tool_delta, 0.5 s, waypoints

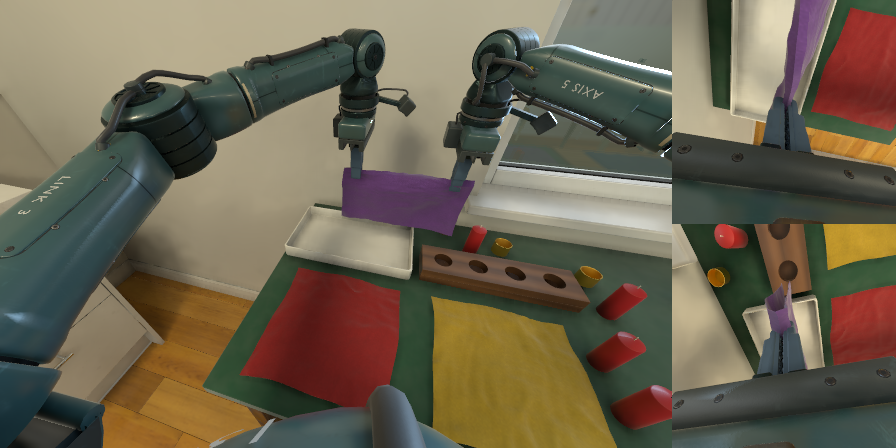R 236 235 421, 2 100 8, -27 8 -96, 2. L 45 235 476, 3 100 7, -28 8 -96, 2. Base. Camera 484, 0 62 78, 100 0 0

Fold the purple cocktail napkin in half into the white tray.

R445465514520500500498 L444465513521500499503 B500500500
